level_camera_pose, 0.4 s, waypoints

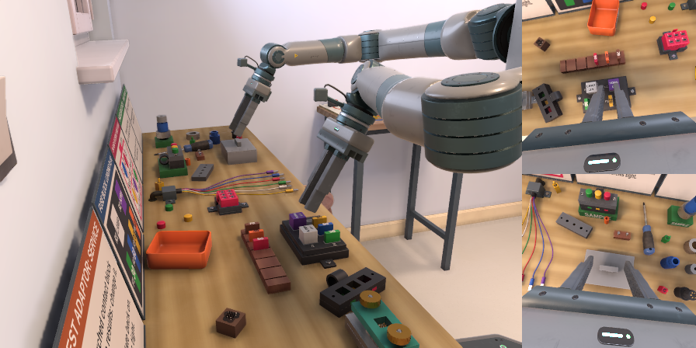R -90 340 1350, -49 86 -13, -25 1 97, 72. L 86 350 785, -48 87 -13, -26 1 97, 22. Camera 435, -1 34 94, 100 3 0
R478585588451586487475501597072 L522587446452587487474501597022

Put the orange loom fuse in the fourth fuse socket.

R477585588 L497591441452586486474501596022
